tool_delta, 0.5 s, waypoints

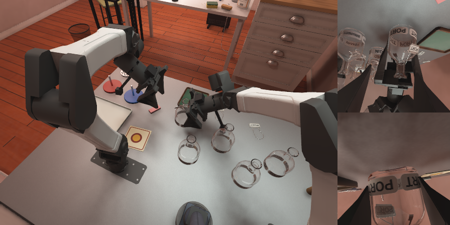R 79 579 423, -79 58 17, -20 1 -98, 73. L -35 469 427, 71 69 -17, 29 -7 95, 65. Camera 605, 0 79 61, 100 0 0

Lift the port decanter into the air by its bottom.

R499503496498503501493 L500500500500500500500
